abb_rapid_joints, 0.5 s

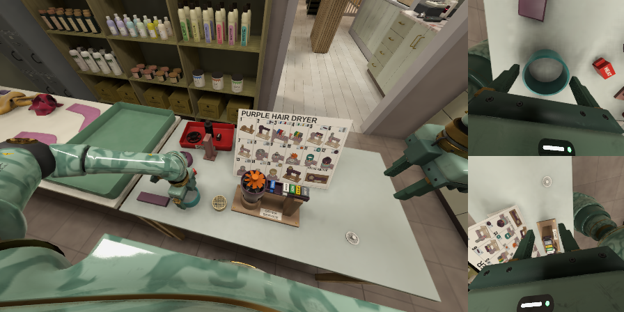R joints 103 71 -89 127 138 -117 7, 357 -303 335, -1 1 -100, -100 2 1, 48. L joints 62 55 -99 112 79 -77 -3, 347 255 41, 1 -1 -100, 100 -1 1, 101. Torso joints 393. Base. Head 12 52. Camera 121 16 643, 60 13 -79, 21 -98 0
T_ROB_R: MoveAbsJ [103.3,71.1,-89.4,127.0,137.8,-117.0,6.6], vmax, fine, tool0;
T_ROB_R: g_MoveTo 48.2;
T_ROB_L: MoveAbsJ [62.0,55.0,-98.6,111.9,78.8,-77.2,-3.3], vmax, fine, tool0;
T_ROB_L: g_MoveTo 100.7;
Set_torso [392.9];
Set_base [0.0,0.0,0.0];
Set_head [12.0,52.1];

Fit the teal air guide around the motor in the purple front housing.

T_ROB_L: MoveAbsJ [62.0,55.1,-98.6,111.8,78.8,-77.1,-3.6], vmax, fine, tool0;
T_ROB_L: g_MoveTo 76.7;
Set_head [11.9,52.0];
